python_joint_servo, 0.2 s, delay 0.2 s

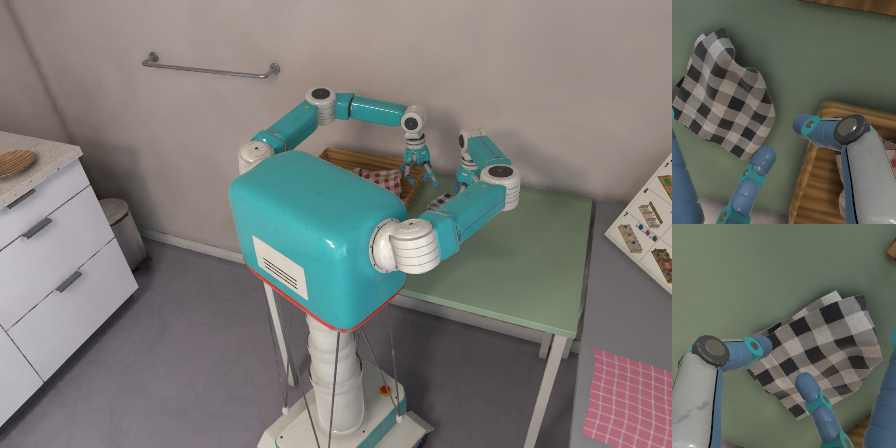R joints 87 25 -78 59 91 -85 -46, 563 -90 100, 0 -1 -100, -12 99 -1, 29, tips 0 -21 123, 97 0 108, 0 21 123, -96 0 108. L joints 93 34 -82 82 101 -78 51, 498 58 145, -1 -11 -99, -97 24 -2, 22, tips 0 18 123, 96 0 108, 0 -18 124, -92 0 112. Torso joints 421. Base. Camera -614 -785 1095, 51 59 -62, 70 -71 -9
right.servo_j([1.526, 0.436, -1.361, 1.034, 1.588, -1.477, -0.803])
right.gripper.move(0.029)
right.move_thumb(0.000, -0.021, 0.123)
right.move_index(0.097, 0.000, 0.108)
right.move_middle(0.000, 0.021, 0.123)
right.move_ring(-0.096, 0.000, 0.108)
left.servo_j([1.630, 0.596, -1.428, 1.428, 1.754, -1.354, 0.889])
left.gripper.move(0.022)
left.move_thumb(0.000, 0.018, 0.123)
left.move_index(0.096, 0.000, 0.108)
left.move_middle(0.000, -0.018, 0.124)
left.move_ring(-0.092, 0.000, 0.112)
torso.move(0.421)
base.move(0.000, 0.000, 0.000)

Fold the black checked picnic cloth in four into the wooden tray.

right.servo_j([1.496, 0.356, -1.368, 0.893, 1.567, -1.446, -0.714])
left.move_thumb(0.000, 0.019, 0.123)
left.move_ring(-0.096, 0.000, 0.108)
